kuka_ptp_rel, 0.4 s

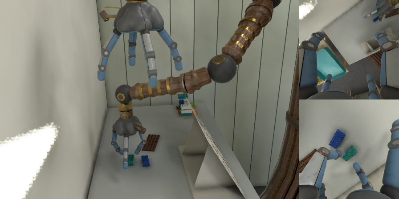R joints -38 58 93 69 120 76 163, 751 -243 57, 0 0 -100, 95 -32 0, 45, tips 0 -33 179, 146 0 158, 0 32 178, -146 0 158. L joints 32 98 -83 82 97 -98 141, 773 154 551, 0 0 -100, 0 -100 0, 195, tips 0 110 179, 110 0 179, 0 -110 179, -110 0 179. Torso joints 485. Camera 964 912 769, -25 -90 -37, -96 28 -5

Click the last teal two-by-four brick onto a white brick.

R: PTP_REL {A1 1.12, A2 -0.97, A3 0.47, A4 -3.15, A5 0.09, A6 -2.23, A7 1.24}
R: GRIP(45.7)
